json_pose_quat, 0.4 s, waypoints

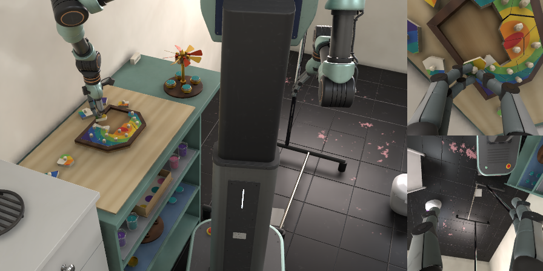R 258 -242 969, 0 0 -100, 0 100 0, 126, tips 0 -75 146, 12 74 147, -12 74 147. L 156 568 885, 5 0 -100, -79 -61 -4, 3, tips 0 11 146, 12 -12 147, -12 -6 146. Base. Camera -1249 35 1955, 77 7 -63, 10 -100 1
{"right": {"position": [0.258, -0.242, 0.969], "rotation": [0.001, 0.000, -1.000, 0.000], "gripper": 0.126, "thumb": [0.000, -0.075, 0.146], "index": [0.012, 0.074, 0.147], "middle": [-0.012, 0.074, 0.147]}, "left": {"position": [0.156, 0.568, 0.885], "rotation": [0.011, -0.898, 0.440, -0.020], "gripper": 0.003, "thumb": [0.000, 0.011, 0.146], "index": [0.012, -0.012, 0.147], "middle": [-0.012, -0.006, 0.146]}, "base": [0.000, 0.000, 0.000]}

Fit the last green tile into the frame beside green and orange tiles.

{"left": {"position": [0.186, 0.515, 0.885], "rotation": [0.005, -0.665, 0.746, -0.031], "gripper": 0.000, "thumb": [0.000, 0.007, 0.145], "index": [0.012, -0.007, 0.146]}}
